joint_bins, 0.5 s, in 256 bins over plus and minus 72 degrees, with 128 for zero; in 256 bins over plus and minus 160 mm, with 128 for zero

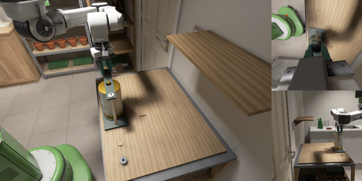R joints -18 85 85 139 -90 -97 163, 505 -188 250, 0 0 -100, 97 -23 0, 30. Torso joints 513. Base. Camera 203 -724 658, 50 54 -67, 72 -69 -2

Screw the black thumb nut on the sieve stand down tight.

127 128 128 128 128 128 132 121 128 128 128 128
